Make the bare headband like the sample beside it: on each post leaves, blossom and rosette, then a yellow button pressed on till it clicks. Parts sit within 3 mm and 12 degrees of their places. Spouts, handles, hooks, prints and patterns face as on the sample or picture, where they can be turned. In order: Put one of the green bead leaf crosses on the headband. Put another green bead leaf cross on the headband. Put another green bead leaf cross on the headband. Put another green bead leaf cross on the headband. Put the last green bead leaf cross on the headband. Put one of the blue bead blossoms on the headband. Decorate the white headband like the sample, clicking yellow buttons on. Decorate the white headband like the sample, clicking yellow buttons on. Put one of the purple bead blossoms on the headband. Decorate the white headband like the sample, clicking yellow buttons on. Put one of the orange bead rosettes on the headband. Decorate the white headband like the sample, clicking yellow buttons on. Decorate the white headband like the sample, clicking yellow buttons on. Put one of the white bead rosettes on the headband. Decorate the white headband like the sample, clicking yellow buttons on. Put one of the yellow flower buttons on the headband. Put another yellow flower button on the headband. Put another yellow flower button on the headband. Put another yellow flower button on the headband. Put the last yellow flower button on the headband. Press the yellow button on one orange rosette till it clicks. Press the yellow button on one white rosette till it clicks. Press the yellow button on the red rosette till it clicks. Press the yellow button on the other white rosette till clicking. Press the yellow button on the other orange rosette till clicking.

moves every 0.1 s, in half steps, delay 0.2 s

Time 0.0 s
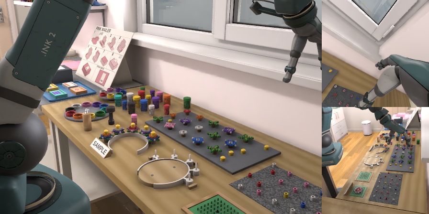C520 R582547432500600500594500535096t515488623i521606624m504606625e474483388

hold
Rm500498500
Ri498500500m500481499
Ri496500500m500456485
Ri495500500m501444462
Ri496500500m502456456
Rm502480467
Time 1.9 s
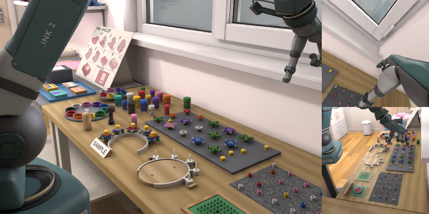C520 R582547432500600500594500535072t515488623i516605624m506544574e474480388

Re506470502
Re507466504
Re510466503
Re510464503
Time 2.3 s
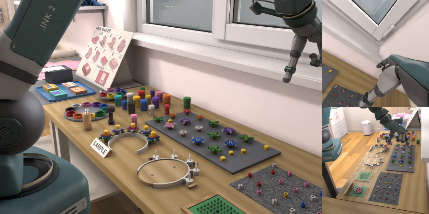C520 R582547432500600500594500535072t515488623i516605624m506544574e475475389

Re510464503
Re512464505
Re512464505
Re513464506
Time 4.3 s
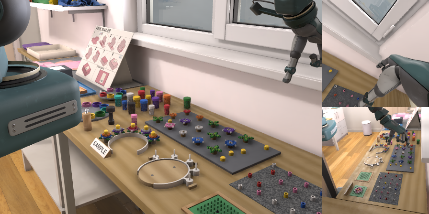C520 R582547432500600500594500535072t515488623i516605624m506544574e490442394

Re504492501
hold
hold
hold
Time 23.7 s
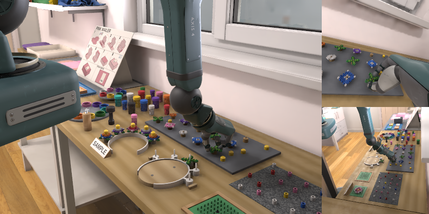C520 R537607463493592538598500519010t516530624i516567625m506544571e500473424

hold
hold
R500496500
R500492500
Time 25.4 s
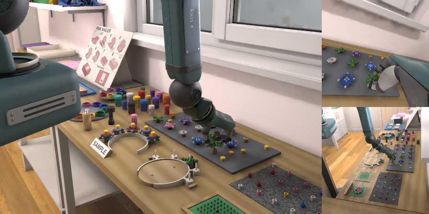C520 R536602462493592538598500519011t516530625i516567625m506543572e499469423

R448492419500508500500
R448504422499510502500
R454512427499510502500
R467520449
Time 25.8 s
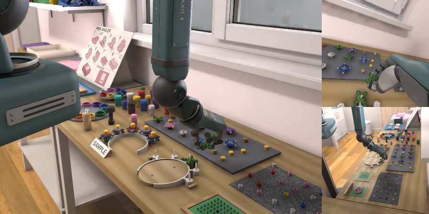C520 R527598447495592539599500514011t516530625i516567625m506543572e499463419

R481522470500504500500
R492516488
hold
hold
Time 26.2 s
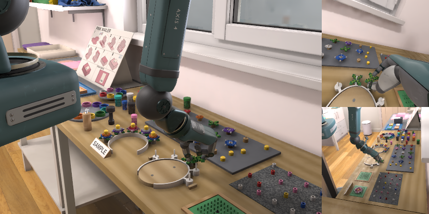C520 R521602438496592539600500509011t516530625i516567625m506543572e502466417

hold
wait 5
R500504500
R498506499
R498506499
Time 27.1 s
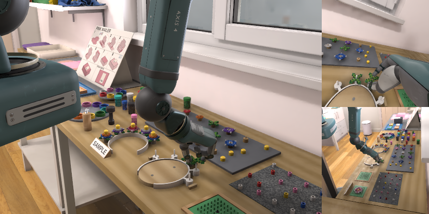C520 R521602438496592539600500509011t516530625i516567625m506543572e503467417

hold
hold
hold
hold
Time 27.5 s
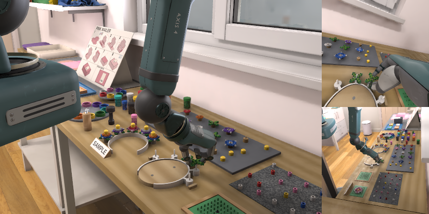C520 R521603438496592539600500509011t516530625i516567625m506543572e503468417

hold
hold
hold
R501498498
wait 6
R500504500
R500506500
R500506500
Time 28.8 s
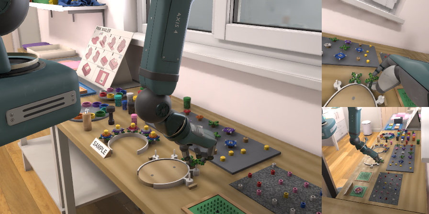C520 R521603438496592538600500509011t516530625i516567625m506543572e503468417

R500504500
hold
R502502501
hold
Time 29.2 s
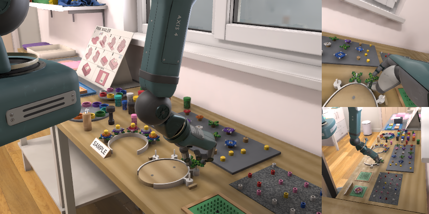C520 R521604438496592538600500509011t516530625i516567625m506543572e503469417

R500500500
hold
R500500500
R500502500
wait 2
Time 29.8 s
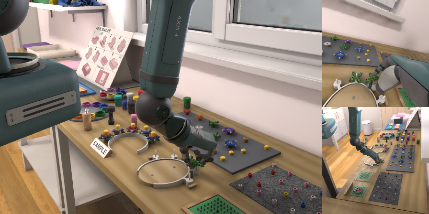C520 R521604438496592539600500509011t516530625i516567625m506543572e503470417

hold
R500506500
R500510500
R500510500503504500500
R498504499507506501500
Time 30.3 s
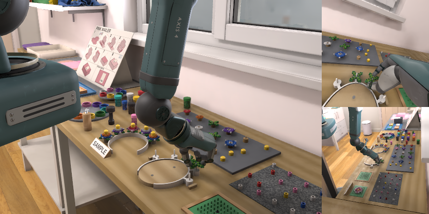C520 R521605438496592539600500509011t516530625i516567625m506543572e504470417

R500502497513512500500
R500502497516514500500
R498502496514514502500
R498502496510510501500
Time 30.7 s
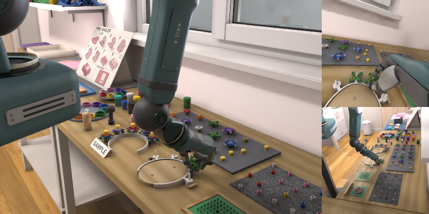C520 R521606438499590544600500503011t516530625i516567625m506543572e505473418

R498500499506506500500
R500500500503502500500
hold
hold
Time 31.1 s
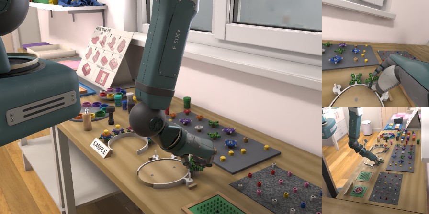C520 R521606438501587550600500497011t516530625i516567625m506543572e506476418

hold
Rt500499500i500499500
Rt500498500i500502500
Rt500495500i500505500
Rt500495500
Rt500494500i500502500m500500501
Rm500500502
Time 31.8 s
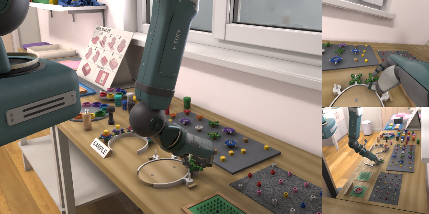C520 R521606438501586550600500497013t515528625i516568625m506543572e506476418

Ri499500500
R500492500
R500480500
R504468508500498500500m500500501
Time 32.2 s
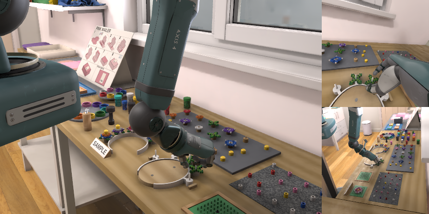C520 R521606438501586550600500497020t515522625i515571625m506543573e506475418

R509464523500496500500
R521470549500492500500
R531480578500488500500
R538490598500486500500
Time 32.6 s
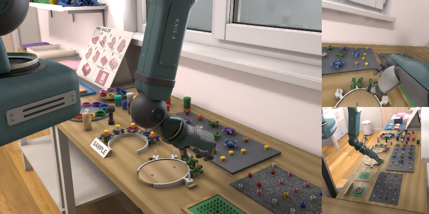C520 R522601439501587550600500498020t515522625i515571625m506543574e503470417

R540496605500486500500
R541498603500486500500
R541498603500488500500
R541502603500488500500
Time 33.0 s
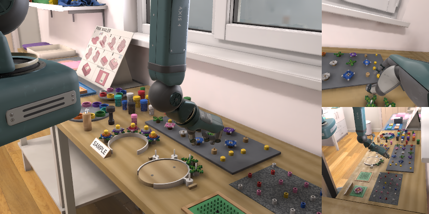C520 R529598458496587550600500507020t515522625i515571625m506543574e498466423

R540508602500490500500
R534520587500492500500
R525534560501494498500
R513538532
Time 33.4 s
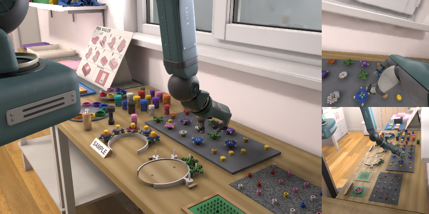C520 R537599479492587549599501516020t515522625i515571625m506543574e495470428

R504534511
R502522501
hold
hold
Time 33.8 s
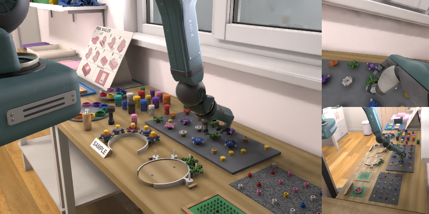C520 R540606487491587549598500519020t515522625i515571625m506543574e496479432

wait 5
Rt500503500i500499500
Rt500504499i500498500m500500498
Rt500502500i500499500m499500500
Rt500503500i500497500m500500499
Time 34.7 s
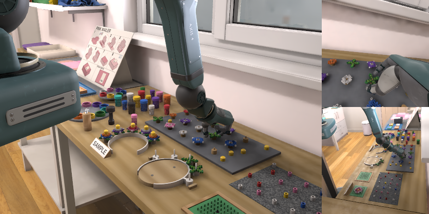C520 R540607487491587549598500518020t515522625i515571625m506543574e496480432

Ri500497500m500500501
Rm500501500
Ri500498500m500500501
Rt500503499i500498499m500500499
Rt499500500i500499500m500500501
hold
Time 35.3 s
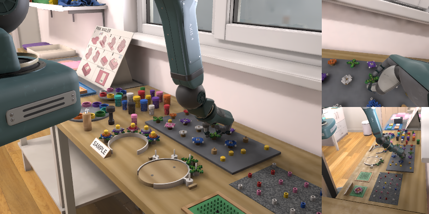C520 R540607487491587549598500518014t516527625i515568625m506544574e496480432

Rt500499500
Ri500501500
Rt500502500i500499500m500500499
Rt500499500i499500500m499500500
Rt500501500i500499500m500500499
Ri500499500
Rm500500499
Rm500500499
Rm500500501
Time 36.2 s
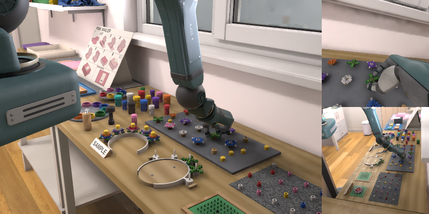C520 R540607487491587549598500518012t515528624i515567625m506543573e496480432

Ri500499500m500500501
Rm500501500
Rt500501500m500500499
hold
hold
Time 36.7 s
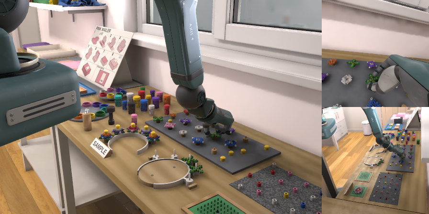C520 R540607487491587549598500518012t515528624i515566625m506544573e496480432

Ri500499500
hold
Rt500501500
hold
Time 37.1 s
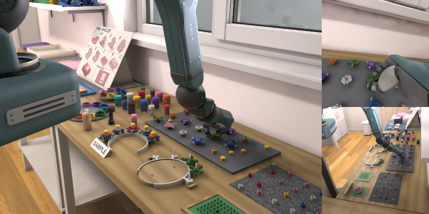C520 R540607487491587549598500518011t515528624i515566626m506543573e496480432

Ri500498500
hold
R500496500
R500492500
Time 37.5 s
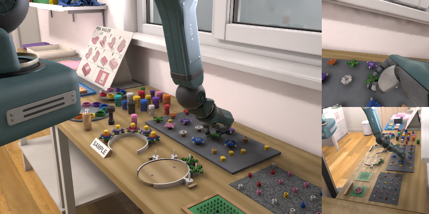C520 R540607487491587549598500518011t515529624i515565626m506543573e496480432

R500488500
R500488500
hold
hold
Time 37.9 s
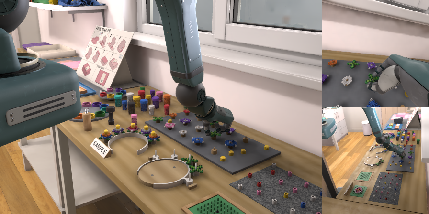C520 R540606487491587549598500518011t515528624i515565626m506543572e496479432

hold
R497488497
R490474494
R468468479500498500500
R444470463
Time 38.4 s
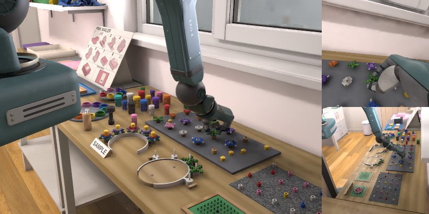C520 R540604487491587549598500518011t515528624i515565626m506543572e496478432

R425480450500496500500
R416490445499496502500
R410498442499494502500
R409500441500494500500
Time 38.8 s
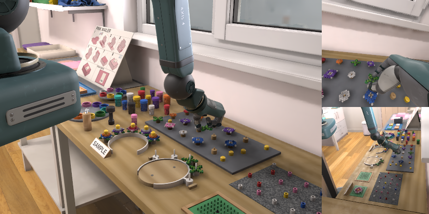C520 R530598480490587549598500520011t515528624i515565626m506543572e493469430

R409502441500494500500
R410502442500494500500
R413508445499494502500
R421512451499494502500
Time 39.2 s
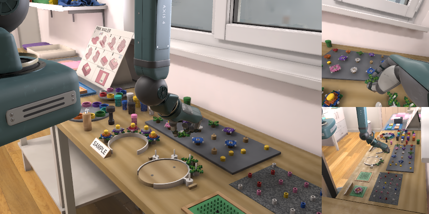C520 R512598467489587548597500523011t515528624i515565626m506543572e490466431

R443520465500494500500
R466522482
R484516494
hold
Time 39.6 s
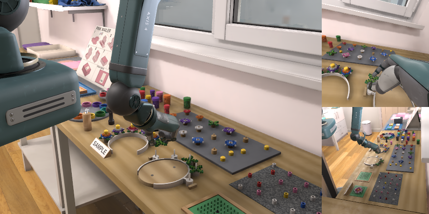C520 R497600457487587548596500527011t515528624i515565626m506543572e489470435

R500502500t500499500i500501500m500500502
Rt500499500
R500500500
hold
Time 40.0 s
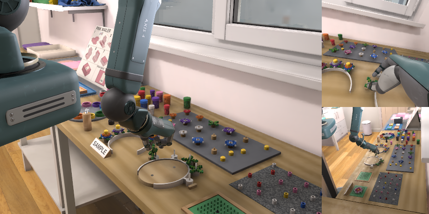C520 R495602456486587548596500528010t515529624i516564626m506543573e489473436

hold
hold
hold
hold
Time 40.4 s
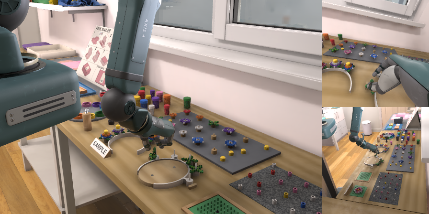C520 R495602456486587548596500528011t515528624i516566626m506543574e489473436

hold
R500490500498498499500t500489500i500511500
R500480497497496497500
R500480494490490494500
R499490492484484491500
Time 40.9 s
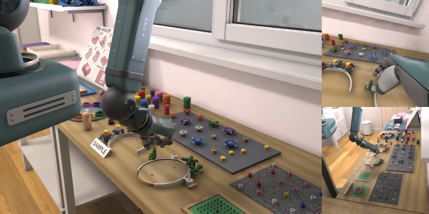C520 R495600456486587547596499529022t515521625i516573626m506543574e488470435

R501496490478478489500
R499498489476476488500t500499500
R499496489476474488500
R499498489478474489500
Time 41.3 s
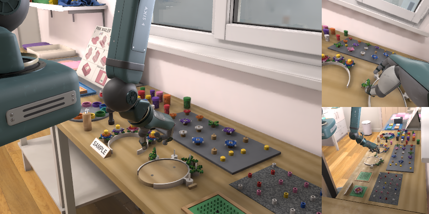C520 R495599454487593534591498541028t515517624i516576626m506543574e487466434

R501500490479476490500
R499504492481476492500
R498508493485482493500
R500510494490488497500
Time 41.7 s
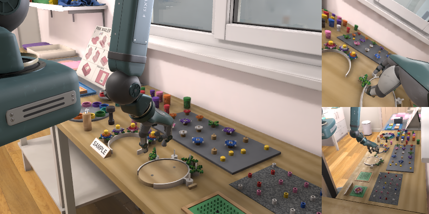C520 R495599451490598517582498557028t515517624i516576626m506543574e486462432

R500508497494494498500
hold
hold
hold
